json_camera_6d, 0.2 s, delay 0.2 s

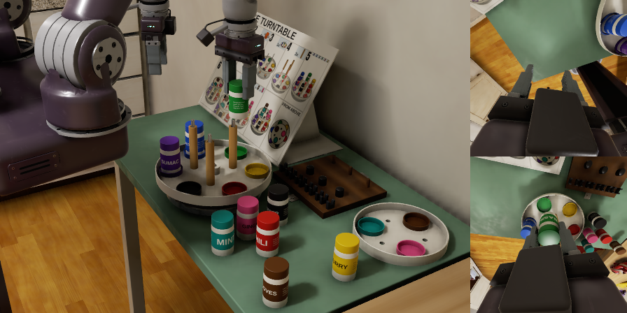R 8 -143 1281, -1 88 48, 76 31 -57, 41. L -184 -221 1440, 0 87 49, -8 48 -87, 60. Base. Camera 704, 0 -88 -48
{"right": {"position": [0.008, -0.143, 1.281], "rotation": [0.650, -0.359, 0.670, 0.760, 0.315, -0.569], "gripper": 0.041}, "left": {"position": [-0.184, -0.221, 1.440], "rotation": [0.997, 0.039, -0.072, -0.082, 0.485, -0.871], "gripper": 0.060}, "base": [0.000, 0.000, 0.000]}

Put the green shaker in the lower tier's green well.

{"right": {"position": [0.002, -0.091, 1.325], "rotation": [0.656, -0.358, 0.664, 0.754, 0.322, -0.572], "gripper": 0.035}, "left": {"position": [-0.184, -0.221, 1.441], "rotation": [0.997, 0.039, -0.072, -0.082, 0.485, -0.871], "gripper": 0.060}, "base": [0.000, 0.000, 0.000]}
